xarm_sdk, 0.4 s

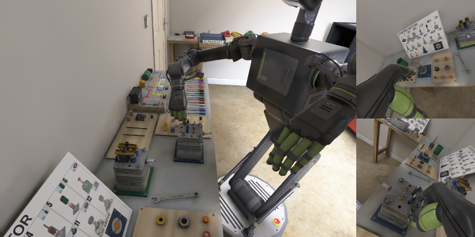R 426 -123 138, -14 10 -98, 50 87 1, 9, tips 15 30 125, 15 63 125, 6 44 74, -10 40 66, -21 39 59. L 405 344 339, 0 0 -100, -100 0 0, 96, tips 15 12 123, 21 -106 124, 4 -106 125, -13 -107 122, -28 -104 102. Base. Camera 780 530 652, -36 -74 -56, -90 43 2
right.set_servo_cartesian([426.4, -123.4, 137.7, 179.2, -10.0, 150.1])
right.set_gripper_position(76)
right.move_thumb(15.2, 30.0, 124.6)
right.move_index(15.4, 63.4, 125.4)
right.move_middle(6.3, 43.7, 73.8)
right.move_ring(-9.7, 40.3, 65.6)
right.move_little(-21.0, 39.0, 59.4)
left.set_servo_cartesian([405.0, 343.9, 339.0, 179.9, -0.1, -90.0])
left.set_gripper_position(850)
left.move_thumb(15.0, 12.0, 123.1)
left.move_index(21.1, -105.7, 124.2)
left.move_middle(4.0, -106.2, 125.3)
left.move_ring(-12.6, -106.9, 121.5)
left.move_little(-28.2, -104.4, 102.2)
base.move(0.0, 0.0, 0.0)

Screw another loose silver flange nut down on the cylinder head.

right.set_servo_cartesian([426.5, -123.6, 133.3, 179.2, -10.0, 150.1])
right.set_gripper_position(31)
right.move_thumb(15.2, 36.0, 124.6)
right.move_index(16.4, 58.4, 125.4)
right.move_middle(6.2, 43.8, 73.4)
right.move_ring(-9.8, 40.3, 65.4)
right.move_little(-21.6, 38.9, 59.3)
left.set_servo_cartesian([404.8, 343.9, 339.1, 179.8, -0.1, -90.0])
